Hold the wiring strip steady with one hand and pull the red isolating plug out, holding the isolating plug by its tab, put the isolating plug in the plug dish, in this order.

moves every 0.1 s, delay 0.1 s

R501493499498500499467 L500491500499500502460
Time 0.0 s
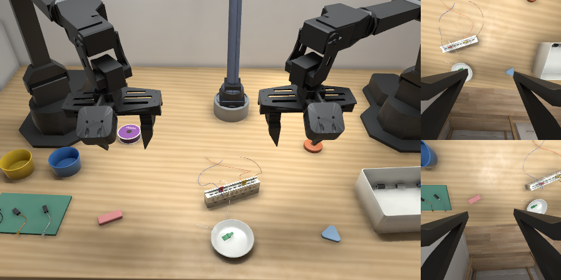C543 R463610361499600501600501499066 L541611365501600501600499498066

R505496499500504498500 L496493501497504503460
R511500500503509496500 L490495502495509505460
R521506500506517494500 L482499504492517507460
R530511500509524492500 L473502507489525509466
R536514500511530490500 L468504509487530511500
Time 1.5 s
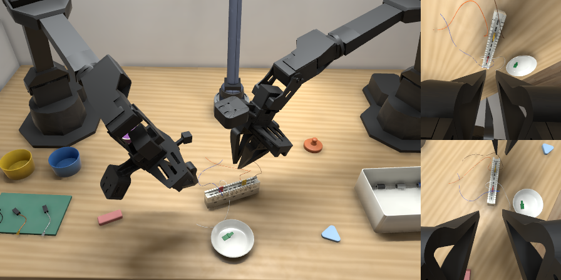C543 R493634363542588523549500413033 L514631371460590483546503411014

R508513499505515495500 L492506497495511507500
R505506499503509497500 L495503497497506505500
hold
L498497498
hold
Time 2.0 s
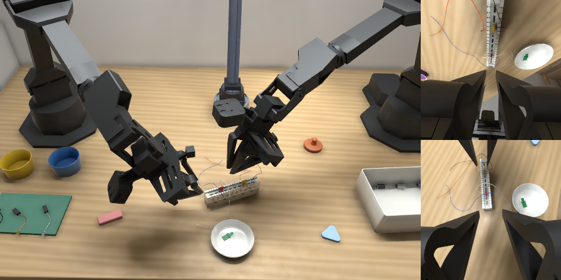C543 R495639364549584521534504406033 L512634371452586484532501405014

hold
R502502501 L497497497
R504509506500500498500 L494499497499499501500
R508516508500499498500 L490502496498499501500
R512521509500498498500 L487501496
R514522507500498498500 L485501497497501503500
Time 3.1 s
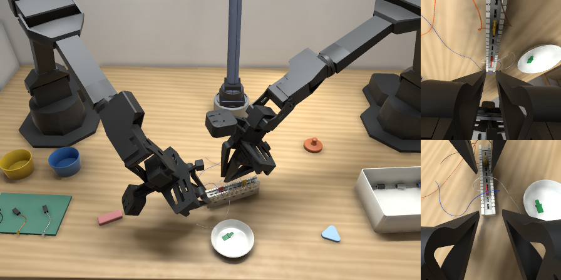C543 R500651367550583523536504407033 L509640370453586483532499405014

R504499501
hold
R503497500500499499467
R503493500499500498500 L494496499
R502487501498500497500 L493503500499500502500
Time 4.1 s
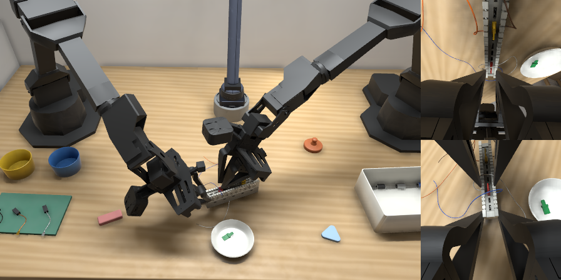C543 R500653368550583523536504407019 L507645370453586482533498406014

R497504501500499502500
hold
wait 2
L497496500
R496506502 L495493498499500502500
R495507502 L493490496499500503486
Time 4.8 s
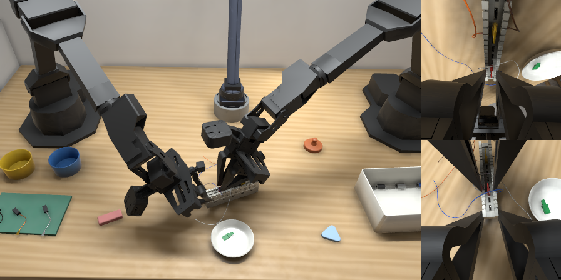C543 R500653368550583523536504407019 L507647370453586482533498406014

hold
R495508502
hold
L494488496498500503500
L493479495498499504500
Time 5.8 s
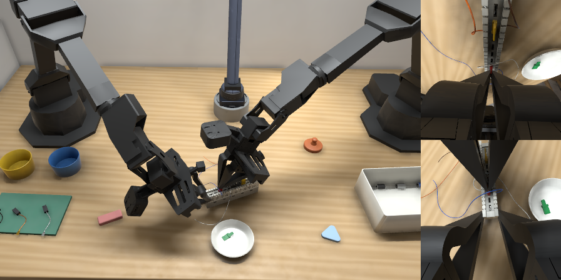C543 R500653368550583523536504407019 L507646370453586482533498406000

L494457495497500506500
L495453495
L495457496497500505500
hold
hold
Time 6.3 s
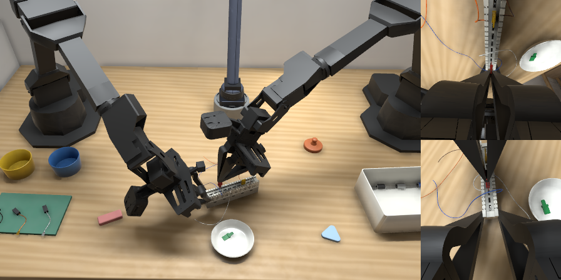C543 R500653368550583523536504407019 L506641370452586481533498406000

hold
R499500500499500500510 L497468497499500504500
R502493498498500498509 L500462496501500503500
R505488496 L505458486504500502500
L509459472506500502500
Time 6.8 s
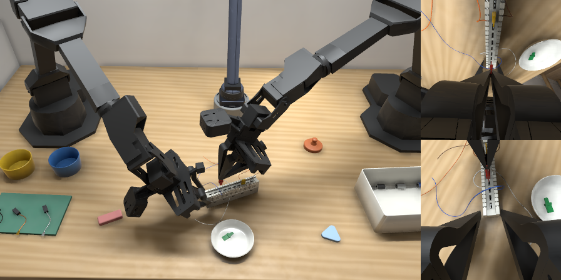C543 R500654368550583523536504407028 L507638370454587483532499405000

L512468457508500501500
R503485496498500497505 L512482447510499500500
R499476496 L511504445511499497500
R492463495 L508516450511500497500
R482444492 L505521461510501497500
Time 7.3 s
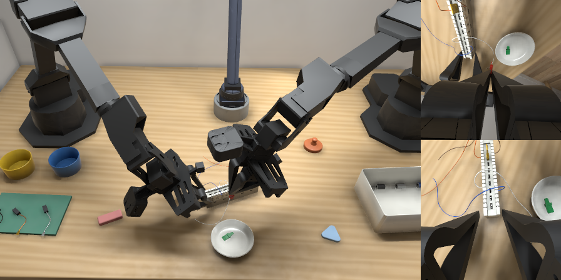C543 R499653368550583524537505407033 L512634353457590495532510406000

R474433491497501498500 L502521473508501498500
R469435492 L500514484505501500500
R470445495 L498506492503501501500
R478462498
R488475500
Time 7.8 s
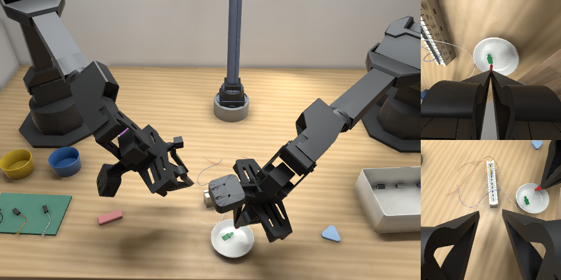C543 R490634366551583523536504407033 L514644344461592505532519407000

L497491497
hold
L497492497
L498503500
L498514502499500501500
L499519503
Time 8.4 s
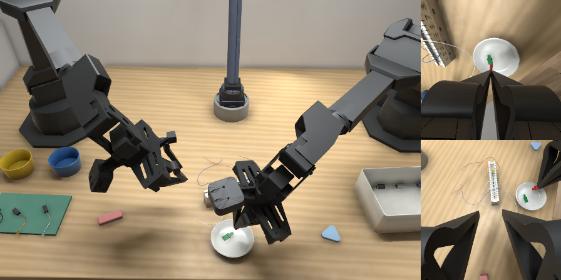C543 R488632366550583523536504407033 L514645344461592506531519407000

L498517502
L497509502
hold
hold
hold
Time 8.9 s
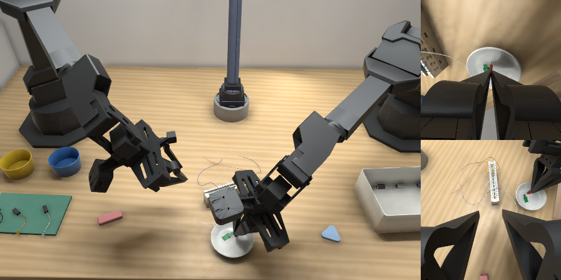C543 R488632366550583523536504407033 L514652345461592506532519407000

L497498501499501501513
hold
hold
L497495501499500501500
L498483499498500502505
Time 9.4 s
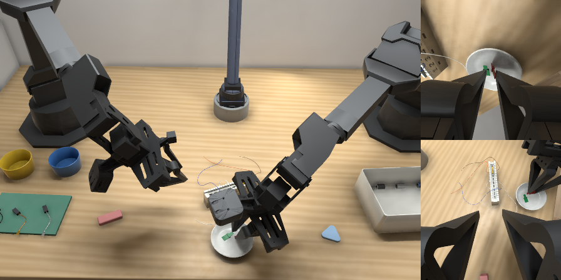C543 R488632366550583523536504407033 L514653345461592506532519407013

L499461496497499503500
L501439494496499504515
L503418494
L504410492
L506419493
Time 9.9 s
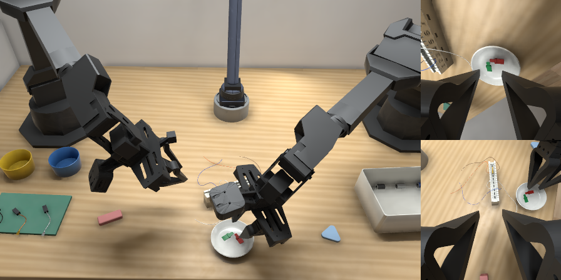C543 R488632366550583523536504407033 L515646345462592506532519407033

R500488500 L506436494
L503452496
hold
hold
hold
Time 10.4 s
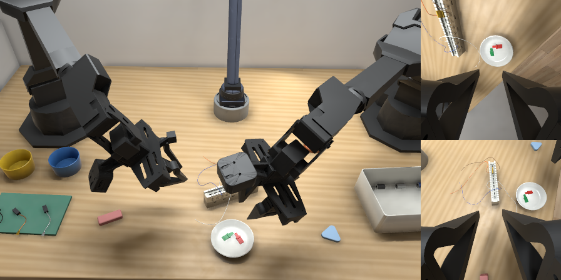C543 R488632366550583523536504407033 L517631344461592505532519407033

hold
hold
hold
hold
hold
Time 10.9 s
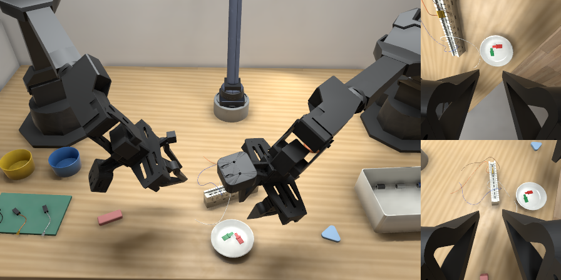C543 R488632366550583523536504407033 L517631344462592505532519407033

hold
R500488500
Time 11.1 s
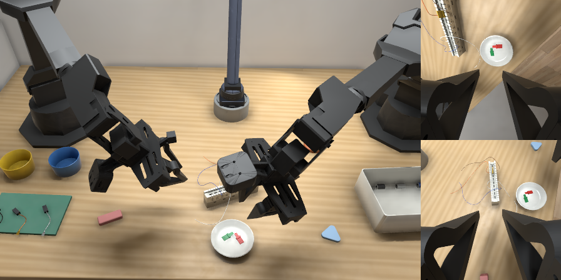C543 R488632366550583523536504407033 L517631344461592505532519407033

done
